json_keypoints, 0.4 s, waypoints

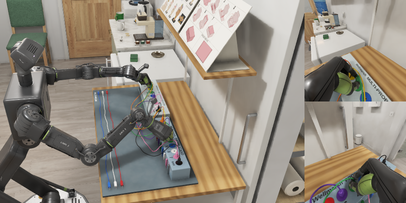R 708 -231 117, 47 36 -81, 62 -78 1, 0, tips 17 37 124, 17 52 126, 6 43 68, -10 41 60, -21 40 55. L 709 265 119, 55 -16 -82, -27 -96 0, 0, tips 11 -36 124, 16 -56 126, 7 -45 63, -10 -43 55, -22 -42 51. Base. Camera 341 -1471 1148, 18 82 -54, 98 -20 2
{"right": {"points": [651.9, -274.4, 213.9, 702.1, -223.5, 117.0, 714.5, -239.2, 117.2], "thumb": [17.5, 37.1, 124.3], "index": [17.2, 52.0, 125.8], "middle": [6.4, 43.5, 67.6], "ring": [-9.6, 41.2, 60.2], "little": [-21.4, 40.1, 54.5]}, "left": {"points": [642.6, 284.0, 217.7, 706.0, 255.7, 119.2, 711.3, 275.1, 119.1], "thumb": [11.0, -35.6, 124.0], "index": [15.9, -56.5, 126.1], "middle": [6.6, -44.9, 62.6], "ring": [-10.5, -43.1, 55.5], "little": [-21.9, -42.3, 50.6]}, "base": [0.0, 0.0, 0.000]}

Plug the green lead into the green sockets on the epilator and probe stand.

{"right": {"points": [652.5, -273.0, 214.0, 700.0, -222.4, 115.6, 712.7, -238.5, 115.6], "thumb": [15.3, 42.8, 122.9], "index": [17.7, 45.4, 123.9], "middle": [6.4, 43.5, 67.4], "ring": [-9.7, 41.3, 59.9], "little": [-21.1, 40.1, 54.3]}, "left": {"points": [642.6, 283.0, 218.3, 706.0, 254.9, 119.8, 711.3, 274.2, 119.8], "thumb": [15.8, -50.1, 119.5], "index": [18.4, -41.3, 120.6], "middle": [6.6, -45.0, 62.5], "ring": [-10.2, -42.8, 55.6], "little": [-21.3, -42.3, 50.8]}}
